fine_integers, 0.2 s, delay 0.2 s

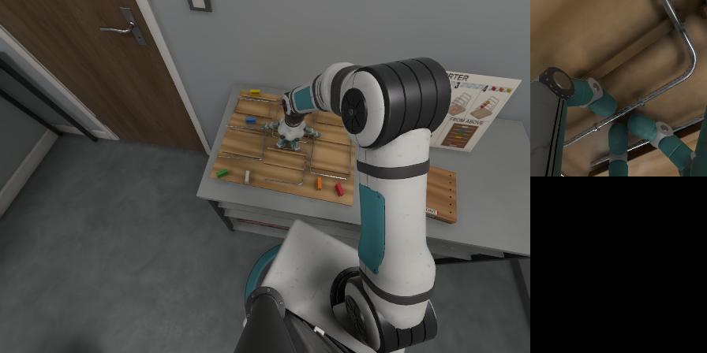R 499 383 16, 13 4 -99, -94 -30 -14, 17, tips 0 -17 133, 113 -37 129, 10 13 132, -10 13 133, -113 -37 129. Base. Camera -5 219 765, 37 21 -90, 49 -87 0
49905,38346,1641,-24431,17901,-1208,1721,0,-1687,13271,11309,-3670,12884,954,1346,13245,-989,1314,13289,-11311,-3671,12883,0,0,0

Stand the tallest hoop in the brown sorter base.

49919,38338,1651,-24428,17901,-1205,691,0,-1187,13271,11331,-3677,12926,654,946,13245,-689,914,13289,-11333,-3677,12925,-9,-13,1
